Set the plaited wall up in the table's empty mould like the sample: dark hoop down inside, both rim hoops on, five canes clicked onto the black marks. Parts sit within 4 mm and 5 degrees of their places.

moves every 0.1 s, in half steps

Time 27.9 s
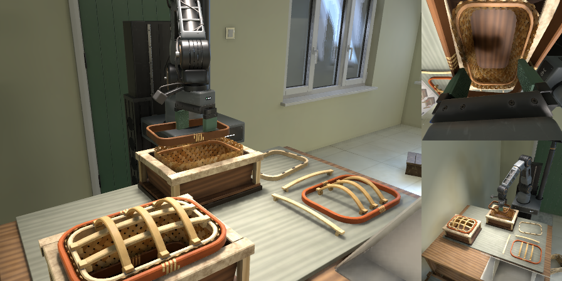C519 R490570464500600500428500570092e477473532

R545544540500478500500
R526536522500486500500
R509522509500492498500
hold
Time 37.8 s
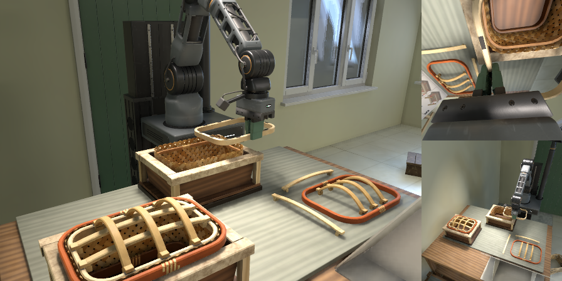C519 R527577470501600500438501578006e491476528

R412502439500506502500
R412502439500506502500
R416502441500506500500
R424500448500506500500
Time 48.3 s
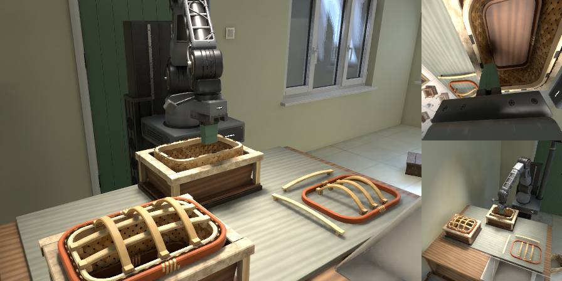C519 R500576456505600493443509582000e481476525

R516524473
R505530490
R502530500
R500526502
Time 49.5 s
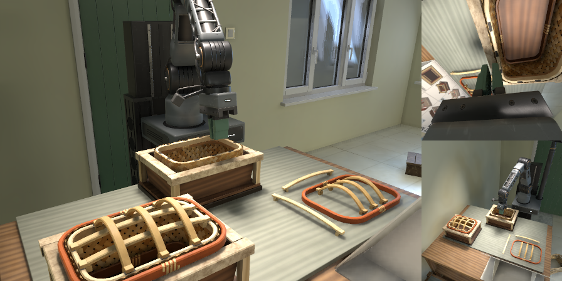C519 R507568452506599490452512587011e482476526

R567424487502536500500
R573430486502538498500
R580444482504538498500
R584458480504538498500
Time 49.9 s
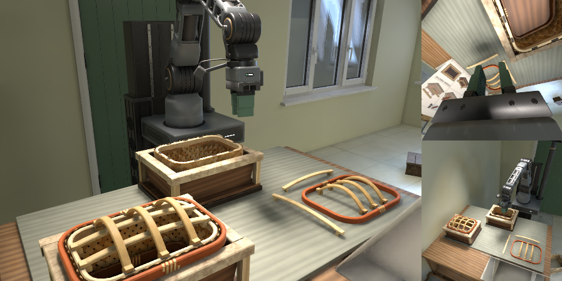C519 R522554449504600491476510597028e486476525

R586474483502536500500
R584482482502536500500
R588492481502538498500
R592500479502538498500
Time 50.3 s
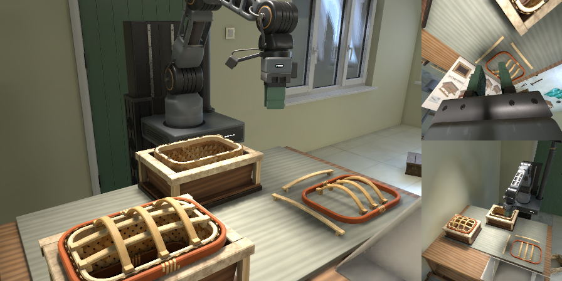C519 R538549446502600492499508600028e495482519

R588512483502536498500
R577524486502536498500
R565538487504538498500
R553550488504536498500
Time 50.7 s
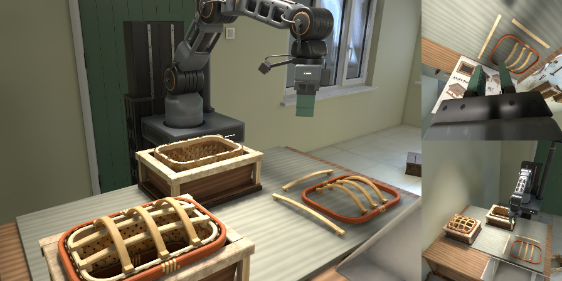C519 R555553442500600494526506596028e506491511

R543560491502536498500
R533566492502536498500
R525574494502538498500
R520582496502538498500
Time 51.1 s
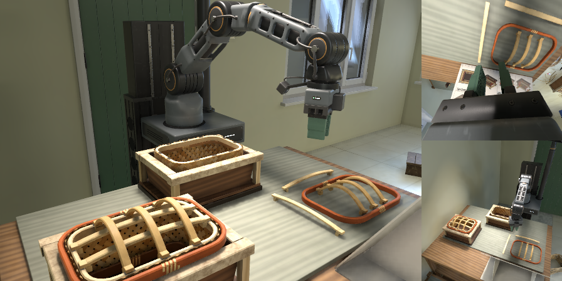C519 R564568440500600497554503584028e512500506

R514588497502536500500
R508592499502536500500
R504592498502534498500
R500586500502532498500
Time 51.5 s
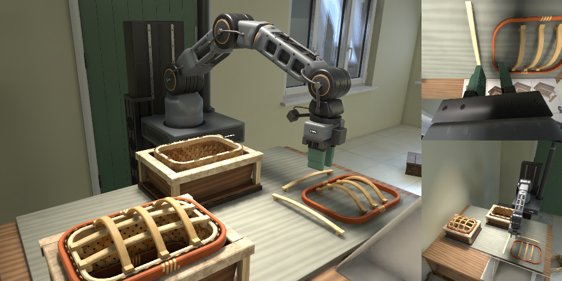C519 R567587440499600499574501567028e516508502

R498564500502524500500
R500542500502516500500
R500520500
R500508500
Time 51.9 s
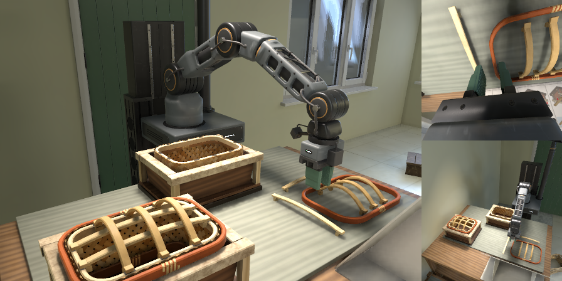C519 R567597440499600500582500557028e517513499

hold
R500502500500500500500
R500500500
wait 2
R504510496
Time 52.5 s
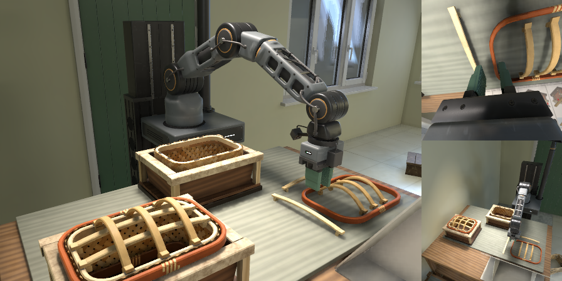C519 R566597440500600500582500557028e517513499

R509524491
R513538485
R513544485500500498496
R511542489
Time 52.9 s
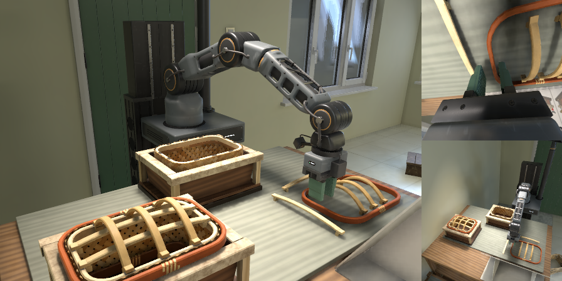C519 R569604438500600500582500557028e519520497

R507534490
R504528494498500500500
R502524498
R500514500
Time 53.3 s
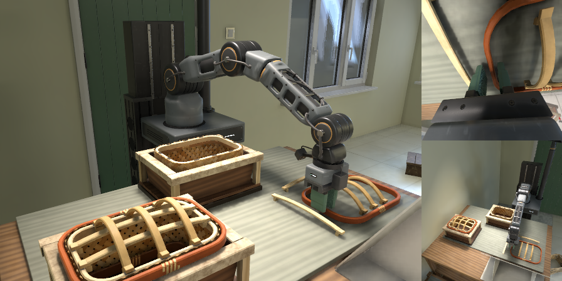C519 R570610436500600500582500557024e520526496

R500504500
hold
hold
R500500500
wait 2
R500500500500500500476
hold
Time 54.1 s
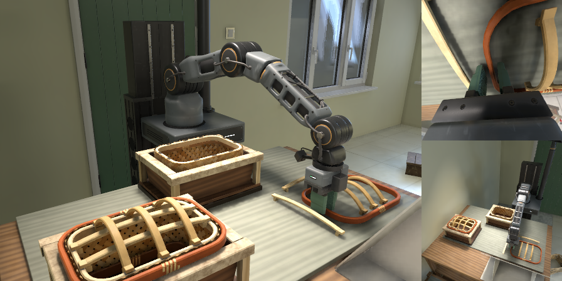C519 R570611436500600499582500557024e520526495

hold
hold
hold
hold
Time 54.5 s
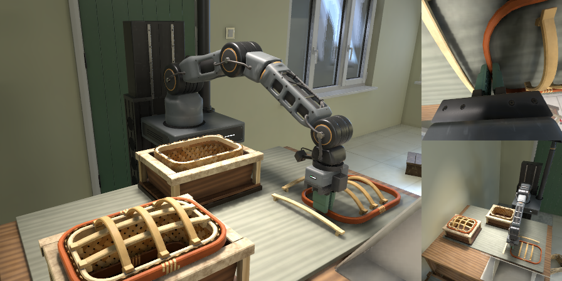C519 R570611436500600499582500557007e520526495

hold
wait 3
R500482500
R500458500
R500428500
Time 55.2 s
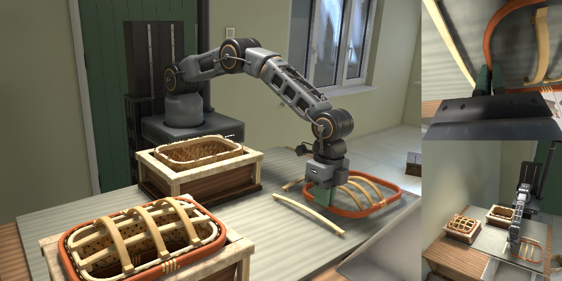C519 R570605436500600499582500557007e520523496

R492412501
R467410506
R437420509
R415436511
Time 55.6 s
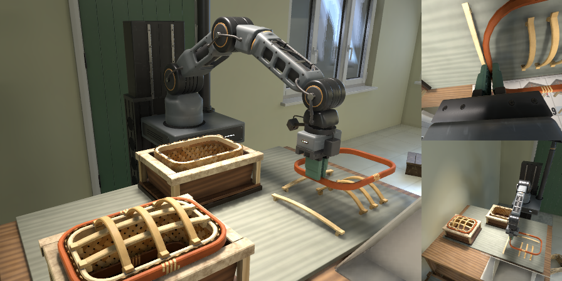C519 R561588438501600499582500557007e514509500

R405446515
R398456516
R396462516
R394472516
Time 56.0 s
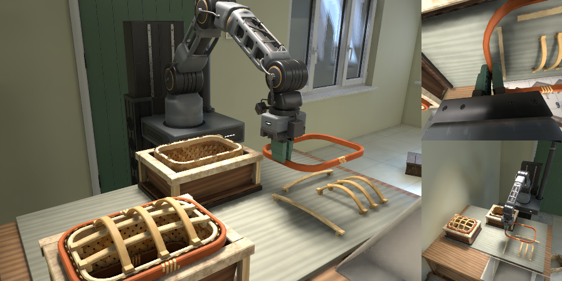C519 R540579441501600499582500557007e502494505

R390478516
R390488516
R388494515
R388498515502500500500
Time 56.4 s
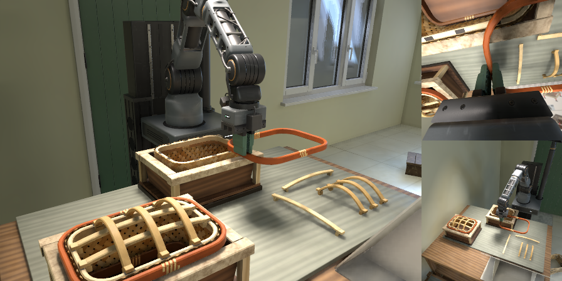C519 R520577443500600499582500557007e491485511

R388500515
R390500518
R388500517
R388500517
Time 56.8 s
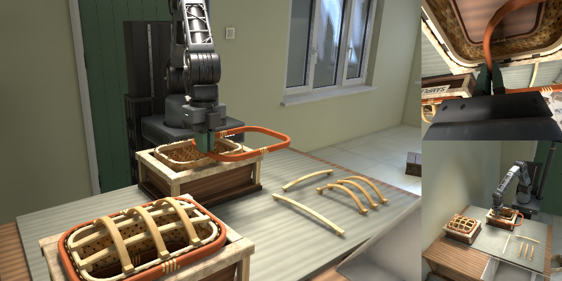C519 R497577447501600500582500557007e481480516

R390500516
R397500514
R405500513
R427500510
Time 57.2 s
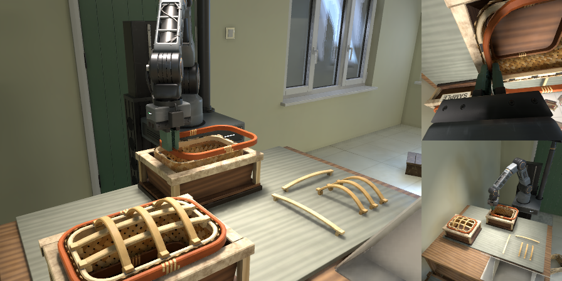C519 R473577450501600500582500557007e473478519

R451500508
R476500502
R490500499
R498500500
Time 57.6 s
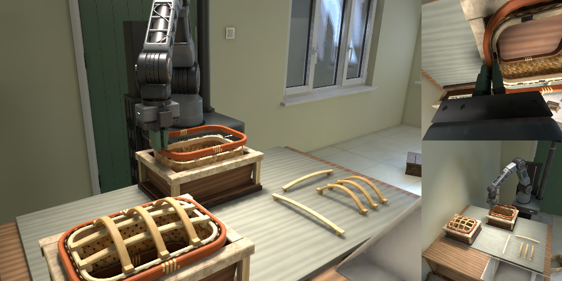C519 R468577450500600500582500557007e471478519

hold
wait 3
R504498494500500502500
R507498490498500504500
R505506492496498506500
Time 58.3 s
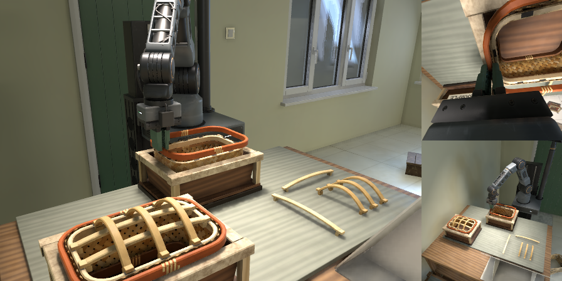C519 R469577449498600498582502557007e472478519

R500512496
R498512498498500502500
R496510496
R496510498502500498500
